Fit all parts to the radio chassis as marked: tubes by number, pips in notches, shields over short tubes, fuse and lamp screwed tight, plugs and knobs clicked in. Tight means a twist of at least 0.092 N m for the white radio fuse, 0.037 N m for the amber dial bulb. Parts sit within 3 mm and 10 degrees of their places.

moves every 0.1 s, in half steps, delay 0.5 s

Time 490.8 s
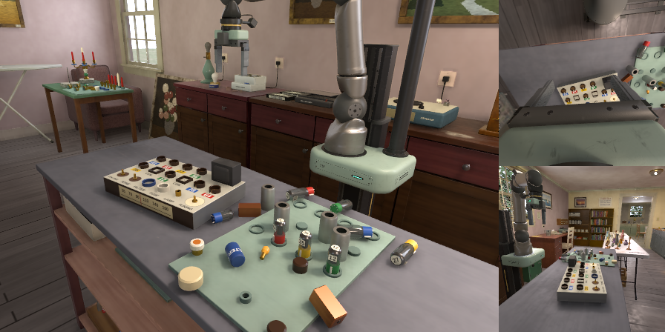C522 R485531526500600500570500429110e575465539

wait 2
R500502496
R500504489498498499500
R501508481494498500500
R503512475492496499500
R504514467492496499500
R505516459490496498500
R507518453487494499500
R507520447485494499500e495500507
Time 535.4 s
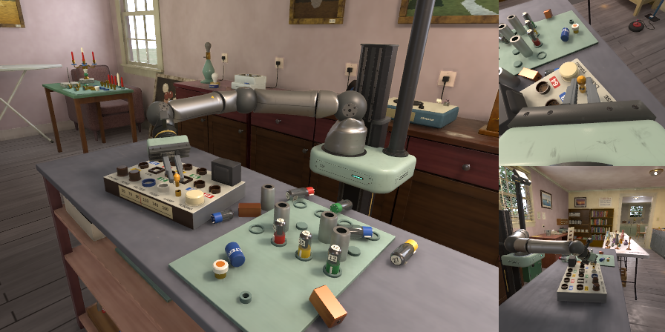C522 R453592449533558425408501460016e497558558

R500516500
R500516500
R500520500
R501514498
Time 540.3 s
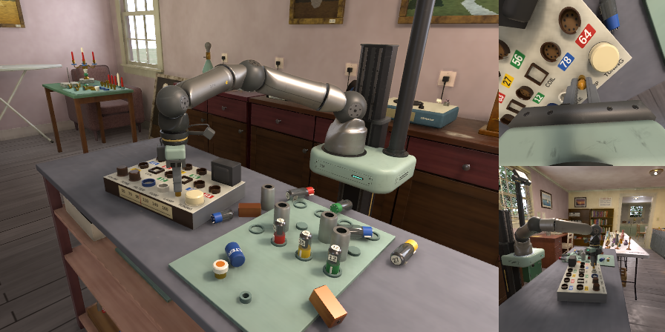C522 R453598450500600500518500402016e500532526

R500500500500602500500
R500500500500602500500
R500500500500602500500
R500500500500602500500
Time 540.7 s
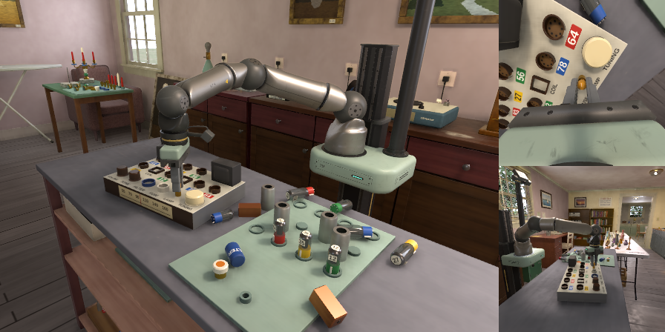C522 R453598450500600500475500403016e501530526

R500500500500602500500
R500500500500602500500
R500500500500602500500
R500500500500602500500
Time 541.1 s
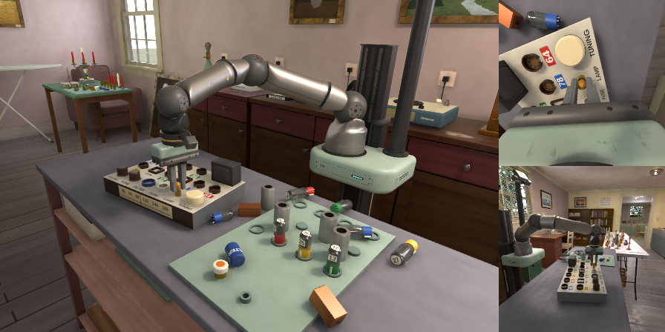C522 R453598449500600500414500449016e503526524

R502500501500600500500
R502500501501600498500
R503500499501602498500
R503500499500602500500
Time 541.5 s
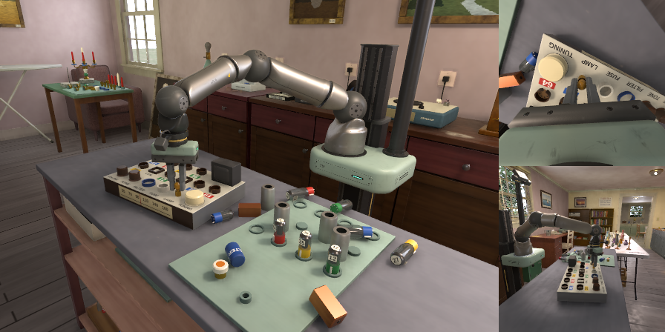C522 R453598449500600500403500525016e505523522

R503500499500600500500
R501500498500600500500
R501500498500602500500
R501500498500602500500
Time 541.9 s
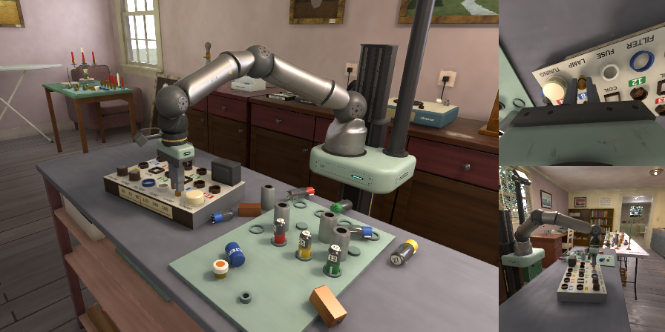C522 R453599449500600500449500586016e507520519

R501500498500602500500
R501500498500602500500e503496497
R501500498500600500500
R501500498500600500500e499502502
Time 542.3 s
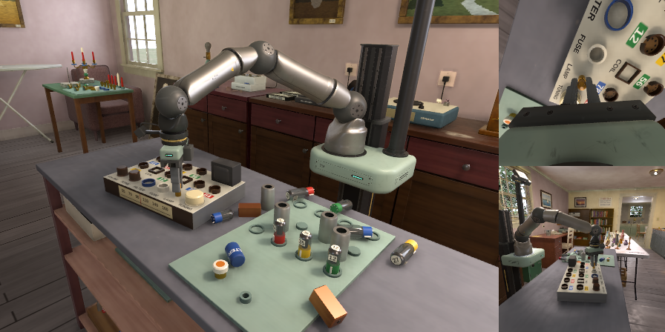C522 R453599450500600500524500597016e509516517

R501500498500600500500
R501500498498586499500
R501500498500568500500
R501500498500538500500
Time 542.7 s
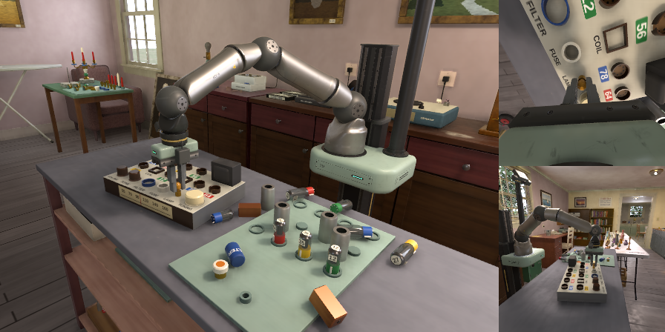C522 R453599450500600500586500552016e511515515

R501500498500512500500
hold
hold
R501500498498500499510
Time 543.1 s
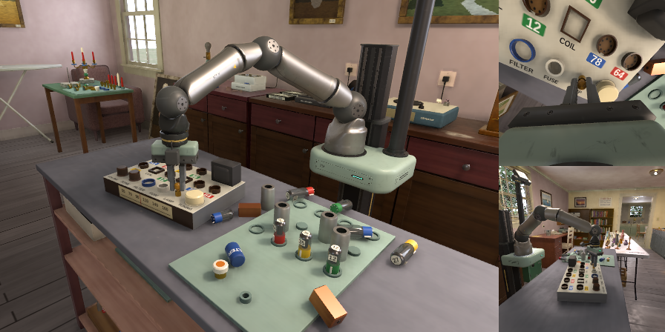C522 R453599450500600500599500485016e512514513

hold
R501500498500498500500
hold
R499500502500486500500
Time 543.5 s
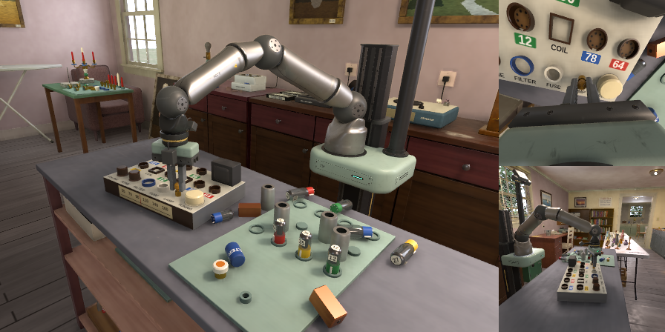C522 R453599450500600500596500473016e512513513

R499500502500460500500
R499500502500432500500
R500500500500408500500
R500500500500396500500
